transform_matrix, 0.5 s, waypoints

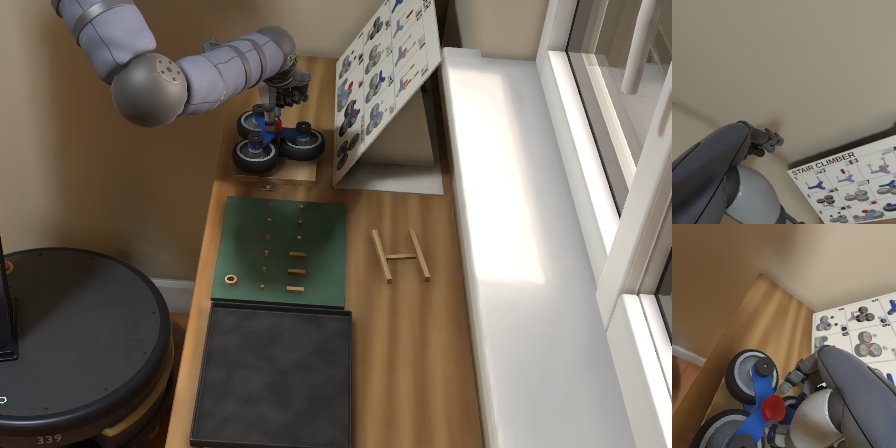R 440 -156 845, 1 0 -100, 42 91 1, 20, tips 15 23 124, 15 71 125, 6 43 72, -10 40 62, -21 39 57. L 610 -23 1313, 0 0 -100, -100 0 0, 96, tips 15 12 123, 21 -106 124, 4 -106 125, -13 -107 122, -28 -104 102. Camera 111 -1605 1815, 24 74 -63, 97 -24 8
right matrix: -0.908 0.419 0.006 0.440 0.419 0.908 0.005 -0.156 -0.004 0.007 -1.000 0.845; gripper: 0.020; thumb: 0.015 0.023 0.124; index: 0.015 0.071 0.125; middle: 0.006 0.043 0.072; ring: -0.010 0.040 0.062; little: -0.021 0.039 0.057
left matrix: 0.001 -1.000 -0.001 0.610 -1.000 -0.001 0.001 -0.023 -0.001 0.001 -1.000 1.313; gripper: 0.096; thumb: 0.015 0.012 0.123; index: 0.021 -0.106 0.124; middle: 0.004 -0.106 0.125; ring: -0.013 -0.107 0.122; little: -0.028 -0.104 0.102

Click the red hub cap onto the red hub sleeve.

right matrix: -0.908 0.420 0.001 0.439 0.420 0.908 -0.004 -0.157 -0.003 -0.003 -1.000 0.854; gripper: 0.015; thumb: 0.015 0.027 0.124; index: 0.015 0.066 0.125; middle: 0.006 0.043 0.074; ring: -0.010 0.040 0.065; little: -0.021 0.039 0.060
